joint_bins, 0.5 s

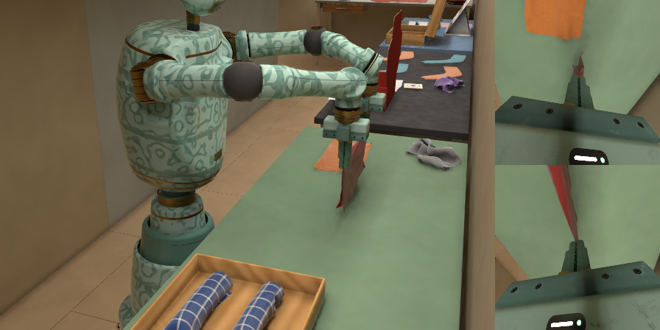R joints 110 24 -106 78 -107 97 -68, 574 -142 964, 1 0 -100, 100 0 1, 2. L joints 106 23 -99 75 129 -103 -8, 579 131 964, 0 1 -100, 100 -2 0, 2. Torso joints 287. Base. Camera 805 -1503 1512, -32 87 -38, 94 34 0

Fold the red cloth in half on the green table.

135 149 124 136 129 132 112 3 134 102 125 112 137 127 137 4 129 128 128 128
